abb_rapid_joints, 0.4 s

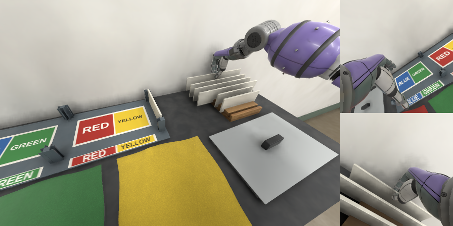R joints 126 68 -81 82 77 -52 16, 664 -412 78, 17 0 -99, 98 2 17, 1, tips 15 38 124, 20 54 125, 4 54 125, -13 54 122. L joints 126 78 -46 112 86 -99 30, 470 360 228, 0 0 -100, -100 0 0, 96, tips 15 12 123, 21 -106 124, 4 -106 125, -12 -107 122. Torso joints 245. Base. Head -20 41. Camera 212 -29 334, 71 -26 -66, -34 -94 0
T_ROB_R: MoveAbsJ [126.2,67.6,-81.2,81.6,76.7,-52.1,15.9], vmax, fine, tool0;
T_ROB_R: g_MoveTo 1.0;
T_ROB_R: Set_thumb [14.7,38.1,124.4];
T_ROB_R: Set_index [20.5,53.9,125.0];
T_ROB_R: Set_middle [3.7,54.2,124.8];
T_ROB_R: Set_ring [-13.0,54.3,122.2];
T_ROB_L: MoveAbsJ [126.4,78.2,-46.0,111.6,85.8,-98.9,30.2], vmax, fine, tool0;
T_ROB_L: g_MoveTo 96.0;
T_ROB_L: Set_thumb [15.1,12.1,123.1];
T_ROB_L: Set_index [21.1,-105.7,124.2];
T_ROB_L: Set_middle [4.0,-106.2,125.3];
T_ROB_L: Set_ring [-12.5,-106.9,121.5];
Set_torso [245.0];
Set_base [0.0,0.0,0.0];
Set_head [-20.0,41.3];

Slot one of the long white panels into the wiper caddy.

T_ROB_R: MoveAbsJ [127.3,67.3,-80.3,81.3,77.0,-54.0,15.6], vmax, fine, tool0;
T_ROB_R: g_MoveTo 0.0;
T_ROB_R: Set_thumb [16.3,59.5,115.3];
T_ROB_R: Set_index [19.9,43.5,120.7];
T_ROB_R: Set_middle [4.2,48.6,121.9];
T_ROB_R: Set_ring [-12.5,49.8,120.4];
